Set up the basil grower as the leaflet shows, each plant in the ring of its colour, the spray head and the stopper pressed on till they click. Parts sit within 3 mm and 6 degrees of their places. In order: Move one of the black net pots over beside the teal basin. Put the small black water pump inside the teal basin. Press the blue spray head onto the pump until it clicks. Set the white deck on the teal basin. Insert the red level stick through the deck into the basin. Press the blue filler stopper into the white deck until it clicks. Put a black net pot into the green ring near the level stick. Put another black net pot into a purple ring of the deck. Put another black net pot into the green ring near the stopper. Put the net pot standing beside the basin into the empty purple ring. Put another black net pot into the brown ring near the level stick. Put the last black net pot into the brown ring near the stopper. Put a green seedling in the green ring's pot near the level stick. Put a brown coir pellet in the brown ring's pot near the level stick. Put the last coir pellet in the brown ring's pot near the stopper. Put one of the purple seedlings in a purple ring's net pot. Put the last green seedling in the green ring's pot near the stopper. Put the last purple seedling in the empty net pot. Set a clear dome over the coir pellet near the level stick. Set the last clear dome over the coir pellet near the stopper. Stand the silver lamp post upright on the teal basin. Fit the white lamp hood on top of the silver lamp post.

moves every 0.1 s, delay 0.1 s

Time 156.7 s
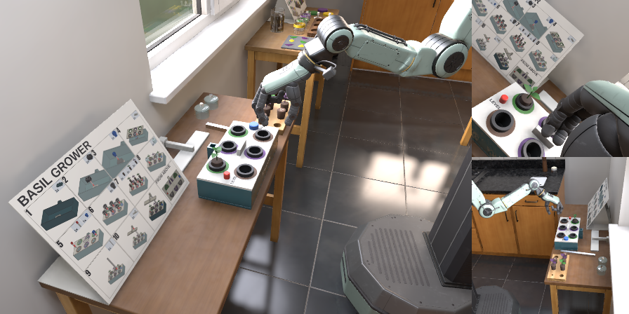C537 R528628466500600499401500516043t519525649i530587650m508587650r487549579e640593485

B500500448
B500500454
B500500464
R501499499 B500500477
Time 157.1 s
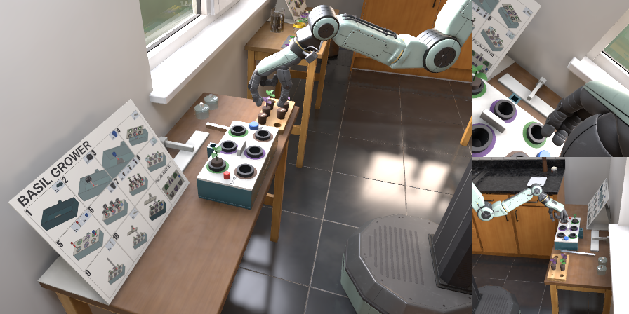C537 R526628491499600498405500530043t519525649i530587650m508587650r487549579e640593494

R501499498 B500500490
hold
hold
hold
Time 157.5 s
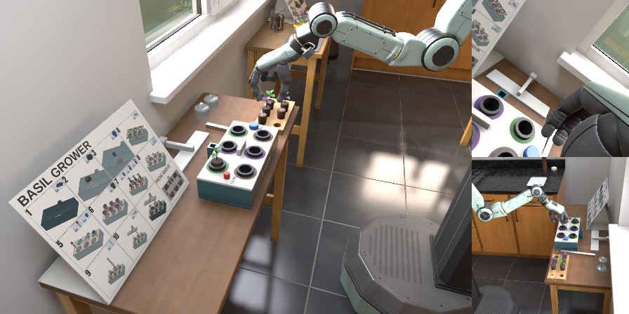C537 R526628496499600498406500533043t519525649i530587650m508587650r487549579e640593496

R500500500
hold
hold
R500498508501498500500
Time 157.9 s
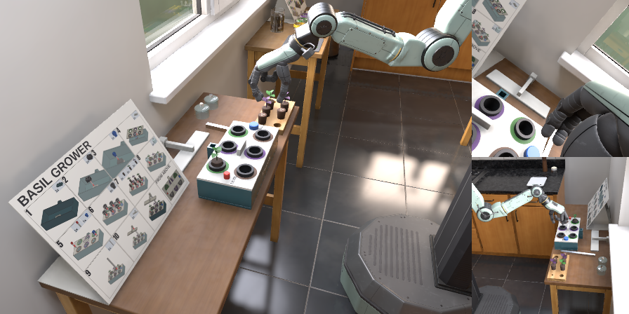C537 R526628496499600498406500533043t519525649i530587650m508587650r487549579e640593496

R499498519503495499500
R499508530505493499500
R499520539506491499500
R499528542506490499500
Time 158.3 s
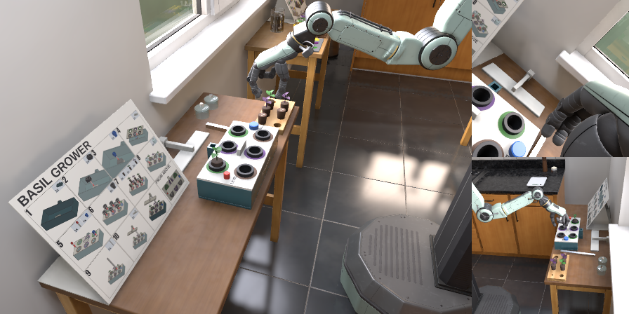C537 R526631506501600504403500525043t519525649i530587650m508587650r487549579e640593498

R499531542506490500500
R499534540507490500500
R499535538507490499500
R499534532506491499500
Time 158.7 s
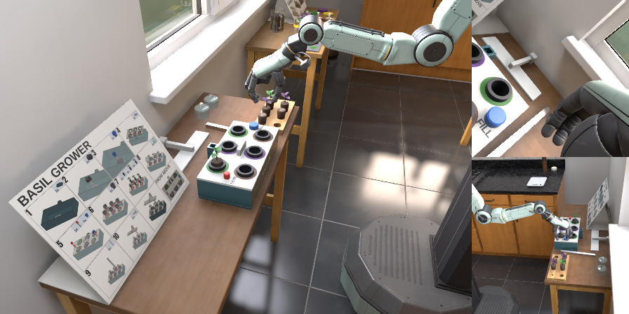C537 R526643523501599513401499511043t519525649i530587650m508587650r487549579e640593504

R499531524505492500500
R500525514504495501500
R501517505502498501500
R501509500
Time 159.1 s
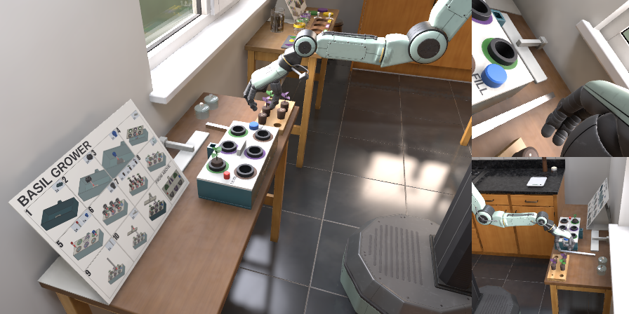C537 R525657535500598520400500499043t519525649i530587650m508587650r487549579e639592507

hold
hold
R499500500500499500500
hold
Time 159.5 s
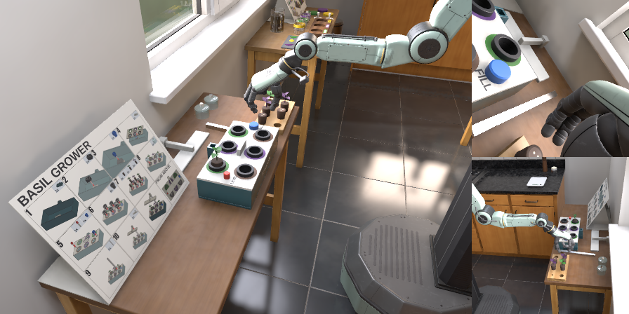C537 R525659535500598520400500499043t519525649i530587650m508587650r487549579e639592507

hold
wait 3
R501499501
hold
R500500500
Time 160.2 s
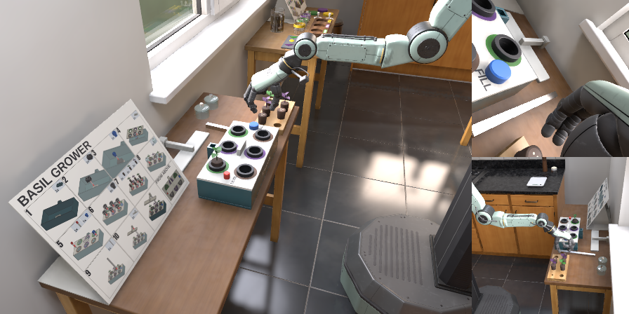C537 R525659535500598520400500498043t519525649i530587650m508587650r487549579e639592507

hold
hold
R500510500
R499520500501501500500
R499520500
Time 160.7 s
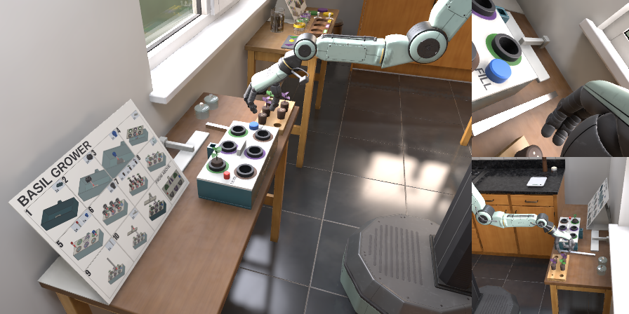C537 R525660535500598520400500498043t519525649i530587650m508587650r487549579e638592508

R500513499
R500506499
hold
hold
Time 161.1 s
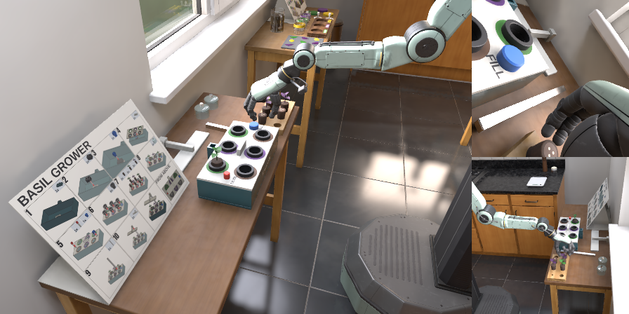C537 R525667535500598521400500499043t519525649i530587650m508587650r487549579e637591508

R500500500
Rt500502500i500498500m500498500
Rt500505500i500495500m500495500
Rt500505500
Rt500505500i500495500m500495500
